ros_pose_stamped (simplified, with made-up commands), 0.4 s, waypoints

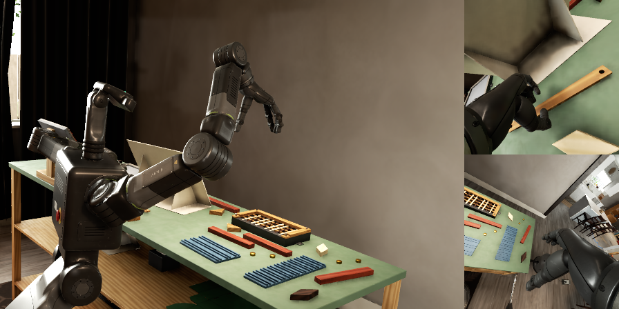R 421 -272 1362, 0 0 -100, 100 0 0, 96, tips 15 -12 123, 21 106 124, 4 106 125, -13 107 122, -28 104 102. L 296 663 894, 0 0 -100, -93 -38 0, 21, tips 17 -21 106, 17 -72 107, 7 -44 74, -10 -40 66, -22 -39 59. Base. Camera -291 -1600 1572, 43 88 -19, 90 -42 7
right_pose: {position: {x: 0.4209, y: -0.2721, z: 1.3623}, orientation: {x: -0.707, y: -0.707, z: 0.001, w: 0.001}}
right_gripper: {position: 0.0960}
right_thumb: {thumb_x: 0.0149, thumb_y: -0.0121, thumb_z: 0.1230}
right_index: {index_x: 0.0211, index_y: 0.1057, index_z: 0.1242}
right_middle: {middle_x: 0.0039, middle_y: 0.1063, middle_z: 0.1253}
right_ring: {ring_x: -0.0125, ring_y: 0.1067, ring_z: 0.1216}
right_little: {little_x: -0.0282, little_y: 0.1044, little_z: 0.1022}
left_pose: {position: {x: 0.2956, y: 0.6627, z: 0.8937}, orientation: {x: -0.830, y: 0.557, z: 0.000, w: 0.001}}
left_gripper: {position: 0.0213}
left_thumb: {thumb_x: 0.0166, thumb_y: -0.0214, thumb_z: 0.1062}
left_index: {index_x: 0.0169, index_y: -0.0718, index_z: 0.1073}
left_middle: {middle_x: 0.0065, middle_y: -0.0437, middle_z: 0.0742}
left_ring: {ring_x: -0.0099, ring_y: -0.0401, ring_z: 0.0658}
left_little: {little_x: -0.0215, little_y: -0.0387, little_z: 0.0592}
base: {forward: 0.0000, left: 0.0000, turn_left: 0.000}

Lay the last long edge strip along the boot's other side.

right_pose: {position: {x: 0.4209, y: -0.2723, z: 1.3622}, orientation: {x: -0.707, y: -0.707, z: 0.001, w: 0.001}}
right_thumb: {thumb_x: 0.0149, thumb_y: -0.0120, thumb_z: 0.1231}
left_pose: {position: {x: 0.2950, y: 0.6626, z: 0.8576}, orientation: {x: -0.830, y: 0.557, z: 0.000, w: 0.001}}
left_middle: {middle_x: 0.0065, middle_y: -0.0430, middle_z: 0.0737}
left_ring: {ring_x: -0.0100, ring_y: -0.0402, ring_z: 0.0658}
left_little: {little_x: -0.0214, little_y: -0.0388, little_z: 0.0589}
base: {forward: 0.0000, left: -0.0001, turn_left: 0.000}
